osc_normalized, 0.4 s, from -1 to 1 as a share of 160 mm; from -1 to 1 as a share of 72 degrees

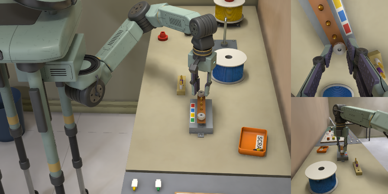R 644 -21 800, 0 0 -100, -90 43 0, 29. Base. Camera 579 -1369 1719, -8 81 -58, 100 7 -4

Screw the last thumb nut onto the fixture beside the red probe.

[0.004, -0.002, 0.001, 0.002, 0.002, 0.495, 0.73, 0.000, 0.000, 0.000]
